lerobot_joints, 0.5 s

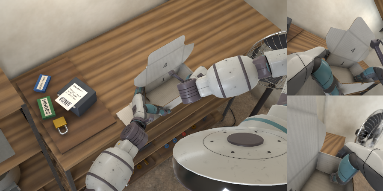R joints 74 75 -98 123 21 -99 161, 505 -521 891, 37 -20 -91, -7 -98 19, 38, tips 21 26 153, 30 84 155, 6 84 154. L joints 46 16 -73 100 -1 -28 112, 534 -329 898, -9 -91 -41, -99 11 -4, 119, tips 19 17 149, 30 -140 146, 7 -132 154. Torso joints 539. Base. Camera 26 310 2158, 37 -40 -84, -68 -74 5
{"right_j1.pos": 73.8, "right_j2.pos": 75.2, "right_j3.pos": -98.2, "right_j4.pos": 123.0, "right_j5.pos": 21.2, "right_j6.pos": -99.2, "right_j7.pos": 160.7, "right_grip.pos": 32, "right_thumb_x.pos": 20.5, "right_thumb_y.pos": 26.1, "right_thumb_z.pos": 153.4, "right_index_x.pos": 30.1, "right_index_y.pos": 84.3, "right_index_z.pos": 154.9, "right_middle_x.pos": 5.8, "right_middle_y.pos": 84.5, "right_middle_z.pos": 154.3, "left_j1.pos": 46.3, "left_j2.pos": 16.0, "left_j3.pos": -73.4, "left_j4.pos": 99.9, "left_j5.pos": -0.9, "left_j6.pos": -27.7, "left_j7.pos": 112.0, "left_grip.pos": 100, "left_thumb_x.pos": 19.5, "left_thumb_y.pos": 16.6, "left_thumb_z.pos": 148.5, "left_index_x.pos": 30.3, "left_index_y.pos": -139.9, "left_index_z.pos": 146.1, "left_middle_x.pos": 6.6, "left_middle_y.pos": -132.4, "left_middle_z.pos": 153.5, "t1.pos": 539.1, "forward.pos": 0.0, "left.pos": 0.0, "turn_left.pos": 0.0}

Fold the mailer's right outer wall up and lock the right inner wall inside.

{"right_j1.pos": 74.5, "right_j2.pos": 79.9, "right_j3.pos": -95.4, "right_j4.pos": 124.4, "right_j5.pos": 27.1, "right_j6.pos": -90.4, "right_j7.pos": 159.7, "right_grip.pos": 31, "right_thumb_x.pos": 20.2, "right_thumb_y.pos": 26.2, "right_thumb_z.pos": 153.3, "right_index_x.pos": 30.2, "right_index_y.pos": 84.2, "right_index_z.pos": 154.9, "right_middle_x.pos": 6.0, "right_middle_y.pos": 85.2, "right_middle_z.pos": 154.8, "left_j1.pos": 46.3, "left_j2.pos": 16.0, "left_j3.pos": -73.3, "left_j4.pos": 100.0, "left_j5.pos": -1.0, "left_j6.pos": -27.8, "left_j7.pos": 112.0, "left_grip.pos": 99, "left_thumb_x.pos": 18.8, "left_thumb_y.pos": 14.4, "left_thumb_z.pos": 149.1, "left_index_x.pos": 31.1, "left_index_y.pos": -137.3, "left_index_z.pos": 147.1, "left_middle_x.pos": 6.1, "left_middle_y.pos": -128.0, "left_middle_z.pos": 154.0, "t1.pos": 539.2, "forward.pos": 0.0, "left.pos": 0.0, "turn_left.pos": 0.0}
